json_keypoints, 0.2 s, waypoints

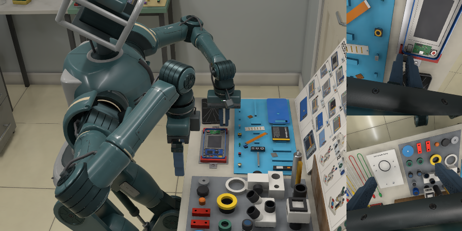R 270 -306 327, 0 0 -100, -1 100 0, 110. L 352 215 43, 0 0 -100, -100 0 0, 7. Base. Camera 397 -1193 1061, -13 81 -57, 99 11 -6
{"right": {"points": [270.6, -306.2, 446.8, 270.8, -370.9, 326.6, 269.6, -240.9, 327.0]}, "left": {"points": [351.9, 214.7, 163.0, 338.4, 215.2, 43.0, 365.4, 215.2, 43.0]}, "base": [0.0, 0.0, 0.000]}

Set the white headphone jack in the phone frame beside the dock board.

{"right": {"points": [270.4, -305.7, 446.8, 270.4, -370.8, 326.8, 270.4, -240.8, 326.8]}, "left": {"points": [345.0, 200.3, 157.6, 331.9, 200.5, 37.6, 357.9, 200.6, 37.6]}, "base": [0.3, -0.3, 0.000]}
